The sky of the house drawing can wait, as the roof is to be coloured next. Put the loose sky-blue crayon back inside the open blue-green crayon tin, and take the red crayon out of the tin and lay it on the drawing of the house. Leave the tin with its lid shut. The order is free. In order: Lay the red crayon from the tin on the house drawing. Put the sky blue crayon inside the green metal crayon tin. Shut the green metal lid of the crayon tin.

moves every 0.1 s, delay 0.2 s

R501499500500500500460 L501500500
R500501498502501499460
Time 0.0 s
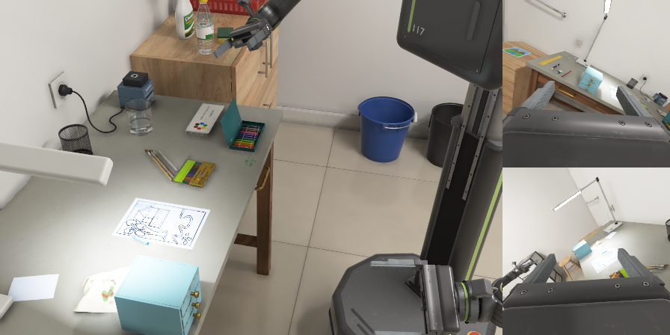C536 R485651594453507412422544545110e564600660 L548676400401507510507466594110e661660436

R499504496504502498460
R496509493507505496500
R491516490512508494500
R488521487516511492500
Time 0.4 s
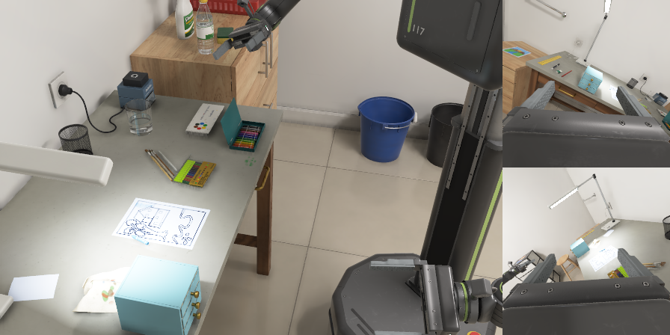C536 R483653592450513414425544550110e563599660 L548676400401507510507466594110e661660436

R488524486518514491500
R490523487518517491460
R493522491517519491460
R499519494515520491460 L502499500
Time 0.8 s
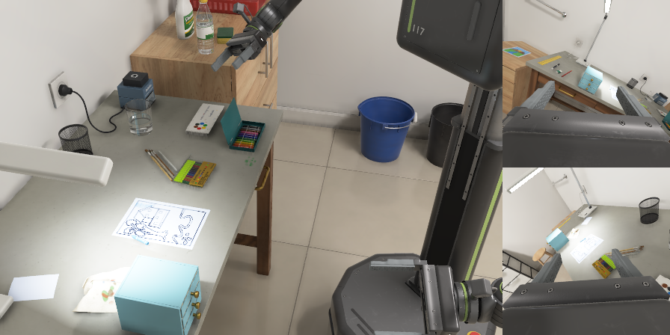C536 R478663586438540433444537574075e562602659 L548676400401507510507466594110e661660436

R503515497514522492460
R507510500513523492460
R512507502512523491469
R518504505512523489500
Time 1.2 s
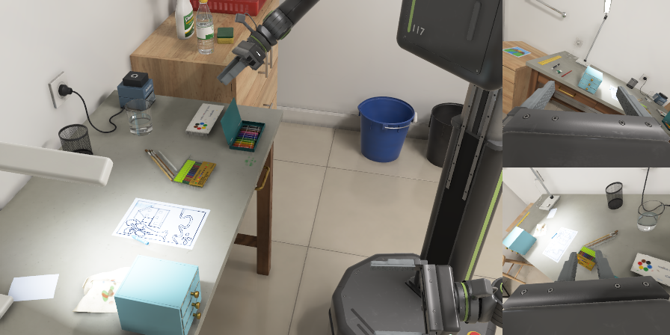C536 R478670584428560465475525594017e565617655 L548676400401507510507466594110e661660436

R523501507512522488500
R525498508511520488500
R525496508510518489500
R520496507508514492500
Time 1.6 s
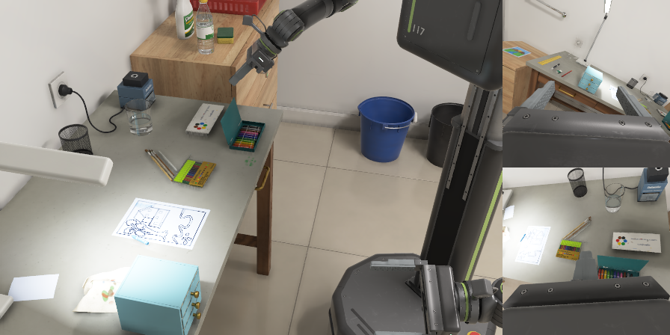C536 R487671586433574499510510599000e566634646 L548676400401507510507465594110e661660436

R514497505505509494500
R509498504503505496500
hold
hold
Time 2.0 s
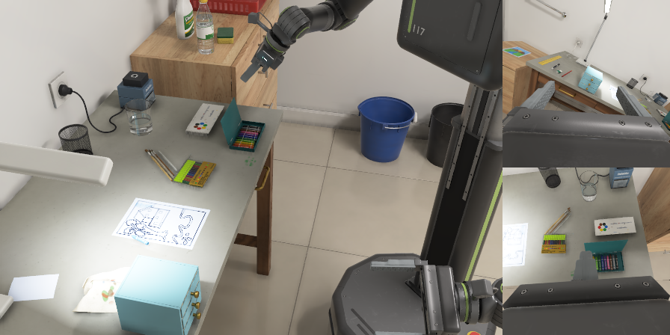C536 R493669588442580515525500597000e564641640 L548676400401507510507465594110e661660436

hold
hold
R501501500 L501501500
R501505500e500507499 L501505500e499506500
R501511500e499513500 L501511500e499513499
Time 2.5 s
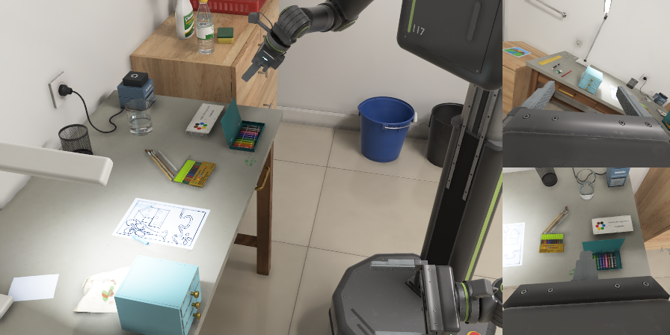C536 R493670588442580515525500597000e564642639 L548677400401507510507466594110e661660436

R501517501e499519500 L501517500e499519500
R500522501e502523498 L500522500e498521500
R501525500e504526496 L500525501e497522501
R501524500e503525497 L501524501e498522501
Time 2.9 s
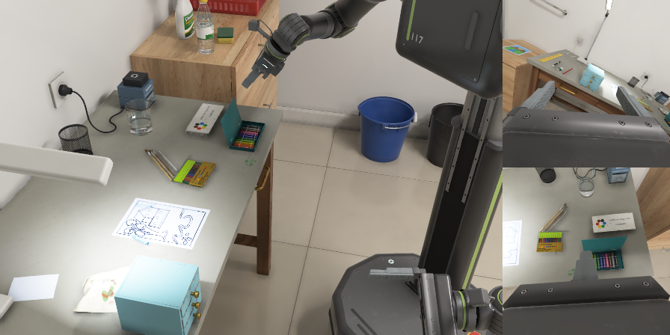C536 R493677588442580515525500597000e565649639 L548684400401507510507465594110e661667437

R501521500e501522499 L502521500e499521500
R501519501e500520500 L501519500e499520500
R501518500e499519500 L501518500e499520499
R501518500e499520500 L501519500e499520500
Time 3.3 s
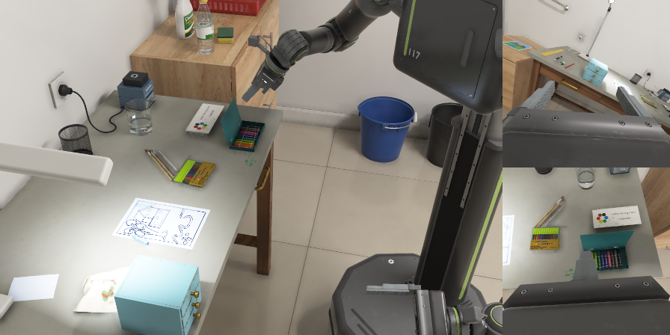C536 R493687588442580515525500597000e566659638 L548694400401507510507465594110e660677437

R501517500e498520500 L501518500e500520499
R501520501e500521499 L501520501e499521500
R501521501e500522499 L501520500e499521500
R501519500e499521500 L501519500e499521500
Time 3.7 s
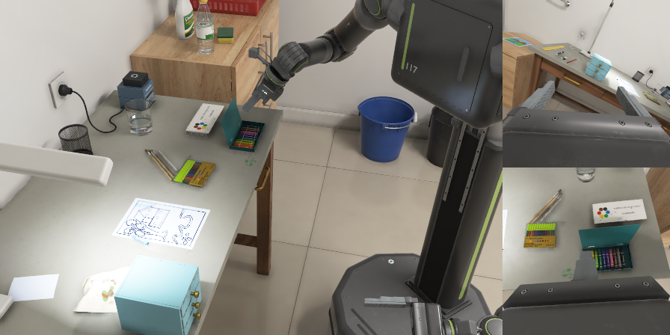C536 R493696588442580515525500597000e566668638 L548703400401507510507466594110e661686437

R501518500e498520500 L501518500e499520499
R501519500e500521499 L501520501e499520500
R501519500e500521499 L501519501e499520500
R501518501e499520500 L501518500e499520500
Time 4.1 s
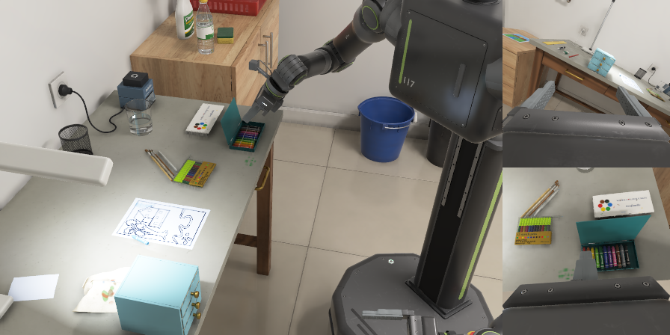C536 R493705588442580515525500597000e566677638 L548712400401507510507466594110e661694437

R500515501e496517502 L501515500e500519498
R501510500e494512503 L500510500e501515498
hold
hold
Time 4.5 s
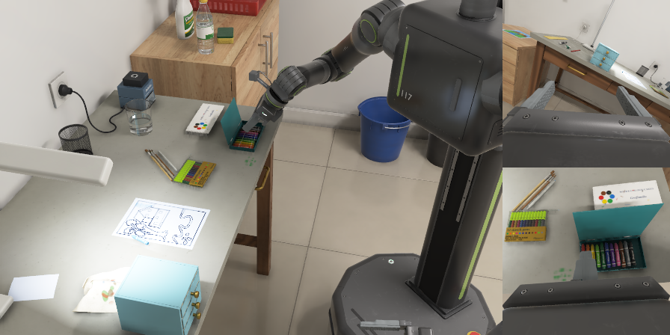C536 R493712588442580515525500597000e564684639 L548719400401507510507465594110e661702436

hold
hold
hold
R498506501
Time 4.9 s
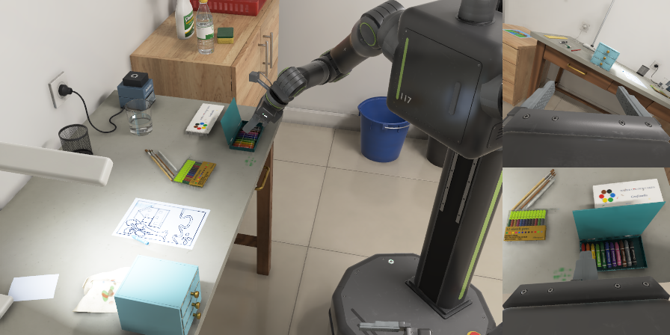C536 R493712588442580515525500597000e564684639 L548719400401507510507466594110e661703436

R496512501
R494518502
R493521502
R495520502500500501500
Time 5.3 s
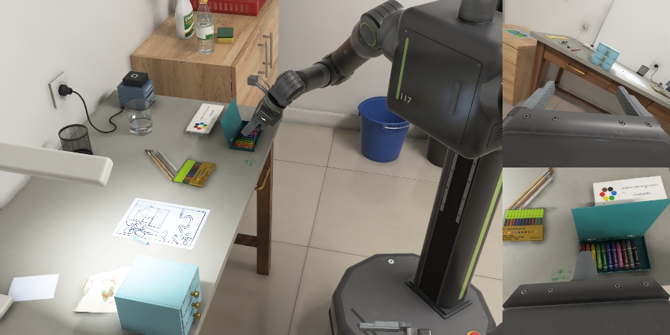C536 R491717588442580515525500597000e566687637 L548719400401507510507465594110e661703436

R498516501
R500511500
R501507501
R502504504501500500500
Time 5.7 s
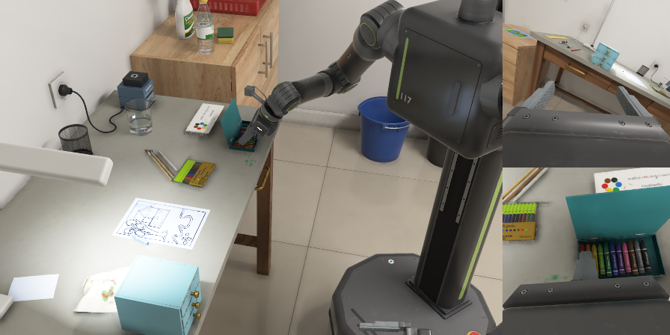C536 R490724589441580515525500597000e571692633 L548719400401507510507465594110e661703436

R503504508503500498500
R504504512507500497500
R504504513510500496500
R504504514508501497500 L501499501
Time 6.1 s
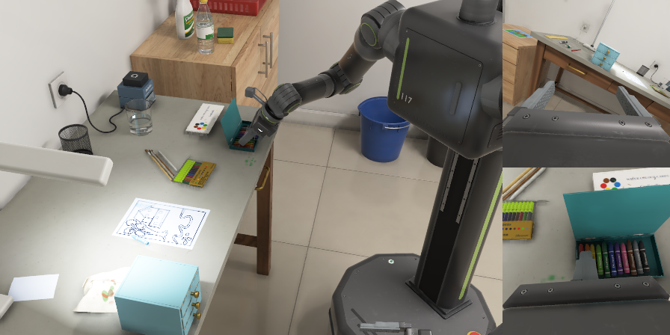C536 R490724591442579519524495597000e571692633 L548719400401507510507465594110e661703436

R504503514505501498500
R504501512
R503499508500500498500 L500499501
R502496502495500499500
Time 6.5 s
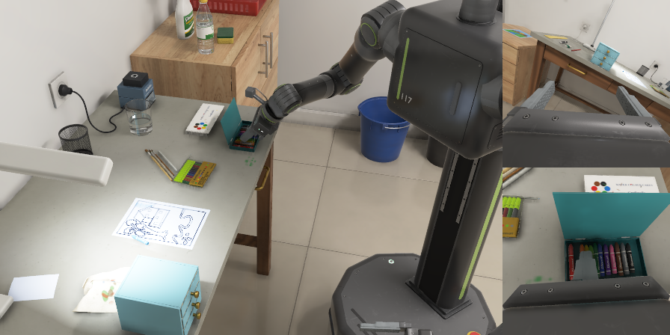C536 R491724595443578526525486596000e572691634 L548719400401507510507465594110e661703436

R500494497491500500500
R499495494487500501500
R498497492484499502500
R498499491483499502500
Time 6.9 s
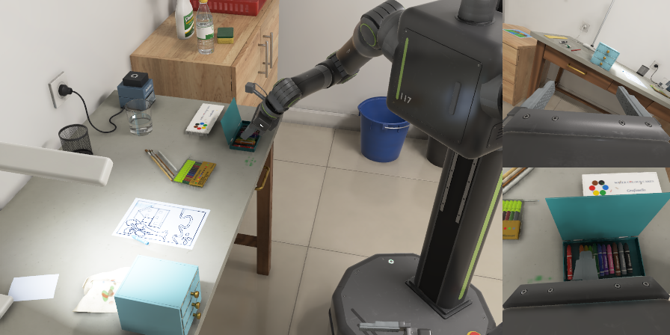C536 R491722595443581516525498597000e569682642 L548719400401507510507465594110e661703436

R499499491483500501500
R499499491482500501500
R499499491482499502500
R499499491483499502500
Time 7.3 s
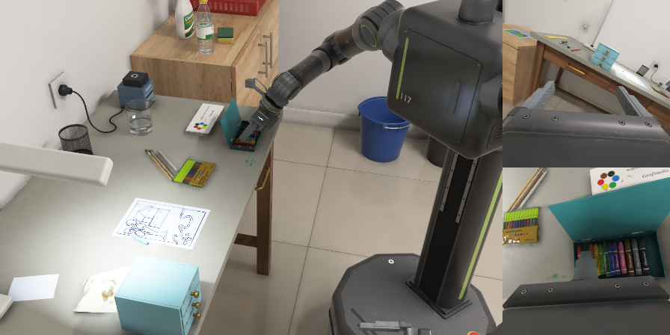C536 R490722591441581494524524594000e568670650 L548719400401507510507466594110e661703436

R498499491484499502500
R498499493487499501500
R500499496490499501500
R500499498
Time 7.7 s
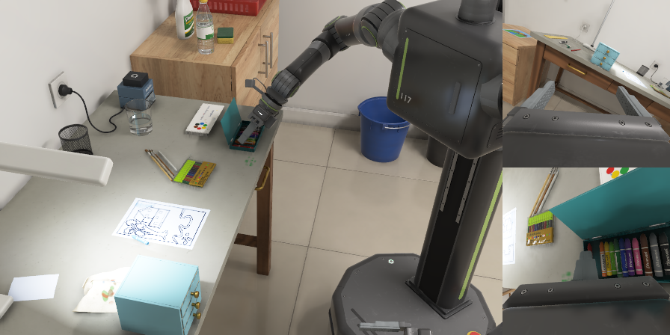C536 R489722587440576475522546586000e569663654 L548719400401507510507466594110e661703436

hold
hold
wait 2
R502499500
hold
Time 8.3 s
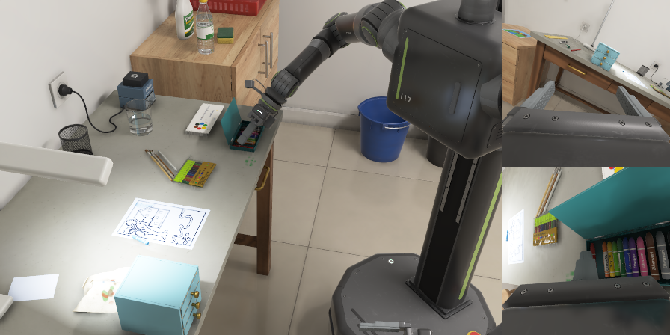C536 R489722586439574472521550584000e569662655 L548719400401507510507466594110e661703436

R502499500
hold
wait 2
R500502500
R500504500
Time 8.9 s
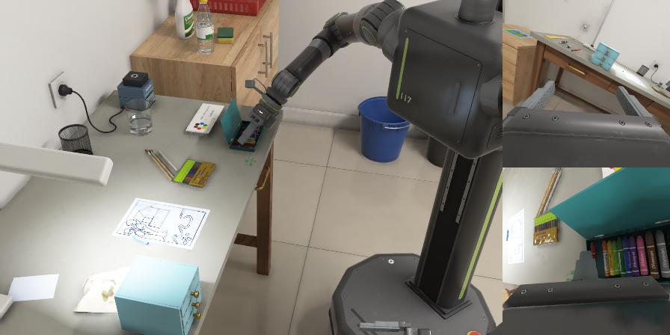C536 R489722586439574472521550584000e569662655 L548719400401507510507466594110e661703436

R501505500
R501505500
R502505501
R502505503
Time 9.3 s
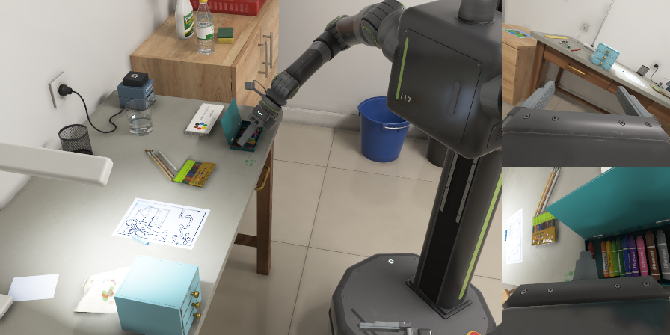C536 R489723586439574472521550584000e570665654 L548719400401507510507466594110e661703436

R502506506504501498500
R503507510508502498500
R503506510511502498500 L500499501
R504506510513501498500
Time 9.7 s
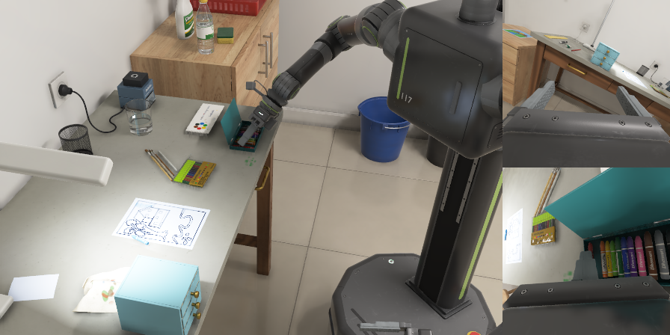C536 R490724588439575475521546586000e571665654 L548719400401507510507465594110e661703436

R503505510513501498500
R504505510512501498500
R503504509508501498500
R502502508504501498500
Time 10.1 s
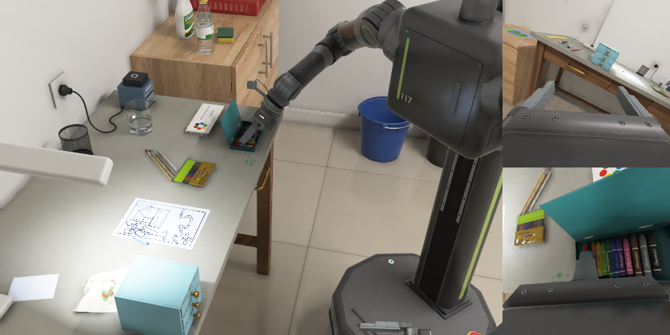C536 R491724591439579490523530593000e571670651 L548719400401507510507465594110e661703436

R502499505
R501496502502500499500
R502493499504500500500
R502491497507500500513
